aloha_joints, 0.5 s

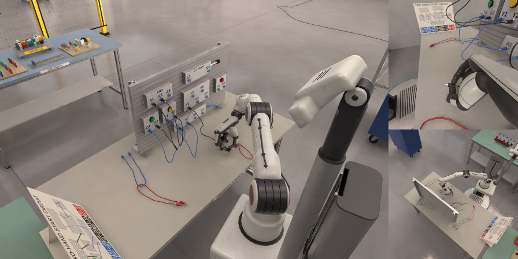R joints 61 67 54 -15 123 -140, 393 -411 37, -40 42 -81, 73 69 -1, 0, tips 25 51 155, 27 78 157, 9 63 90, -14 59 80, -31 59 73. Torso joints 531. Base. Camera -31 654 1093, 40 -67 -63, -85 -52 1
[1.057, 1.177, 0.941, -0.255, 2.153, -2.447, 0.00, 0.025, 0.051, 0.155, 0.027, 0.078, 0.157, 0.009, 0.063, 0.090, -0.014, 0.059, 0.080, -0.031, 0.059, 0.073, 0.531, 0.000, 0.000, 0.000]

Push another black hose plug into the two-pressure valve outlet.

[1.052, 1.083, 1.000, -0.124, 2.126, -1.950, 0.00, 0.026, 0.061, 0.150, 0.028, 0.069, 0.152, 0.009, 0.064, 0.089, -0.015, 0.061, 0.079, -0.031, 0.060, 0.072, 0.531, 0.000, 0.000, 0.000]
